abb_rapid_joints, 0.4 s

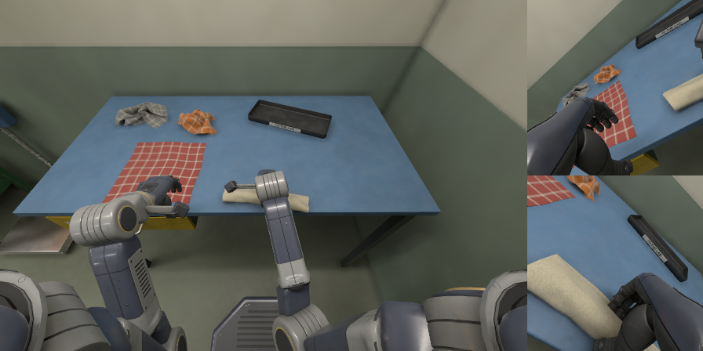R joints -75 29 56 96 -34 -74 13, 484 -2 879, 2 0 -100, 100 1 2, 40, tips 19 2 124, 21 59 126, 3 56 128, -13 52 123, -28 49 109. L joints -37 0 52 137 8 -91 -7, 393 249 977, 17 1 -99, -98 -8 -17, 60, tips 15 -9 124, 21 -84 125, 4 -84 125, -13 -85 121, -28 -87 109. Torso joints 608. Base. Head 0 52. Camera 108 1 1463, 61 0 -79, 0 -100 0
T_ROB_R: MoveAbsJ [-75.4,28.8,55.6,95.7,-33.8,-73.8,13.1], vmax, fine, tool0;
T_ROB_R: g_MoveTo 40.1;
T_ROB_R: Set_thumb [19.3,2.4,124.4];
T_ROB_R: Set_index [21.1,59.4,126.3];
T_ROB_R: Set_middle [2.8,55.5,128.0];
T_ROB_R: Set_ring [-12.8,52.1,123.3];
T_ROB_R: Set_little [-27.9,48.9,109.2];
T_ROB_L: MoveAbsJ [-37.1,-0.3,51.7,137.3,7.7,-90.6,-6.7], vmax, fine, tool0;
T_ROB_L: g_MoveTo 59.9;
T_ROB_L: Set_thumb [15.2,-9.5,124.5];
T_ROB_L: Set_index [21.2,-84.4,125.1];
T_ROB_L: Set_middle [3.9,-84.3,125.1];
T_ROB_L: Set_ring [-12.6,-84.7,121.5];
T_ROB_L: Set_little [-27.7,-86.6,109.2];
Set_torso [608.5];
Set_base [0.0,0.0,0.0];
Set_head [0.0,52.0];

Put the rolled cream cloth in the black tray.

T_ROB_R: MoveAbsJ [-74.3,30.6,54.8,96.3,-34.6,-75.4,11.6], vmax, fine, tool0;
T_ROB_R: g_MoveTo 25.1;
T_ROB_R: Set_thumb [16.8,39.0,119.4];
T_ROB_R: Set_index [20.3,42.0,120.3];
T_ROB_R: Set_middle [5.0,40.6,121.8];
T_ROB_R: Set_ring [-11.7,46.6,120.3];
T_ROB_R: Set_little [-27.9,48.4,109.1];
T_ROB_L: MoveAbsJ [-37.1,-0.4,51.7,137.4,7.7,-90.5,-6.6], vmax, fine, tool0;
T_ROB_L: g_MoveTo 59.7;
T_ROB_L: Set_thumb [15.4,-9.6,124.4];
T_ROB_L: Set_index [21.2,-84.6,125.1];
T_ROB_L: Set_middle [4.0,-84.8,125.1];
T_ROB_L: Set_ring [-12.6,-85.1,121.5];
T_ROB_L: Set_little [-27.6,-86.6,109.2];
Set_base [0.0,0.1,0.0];
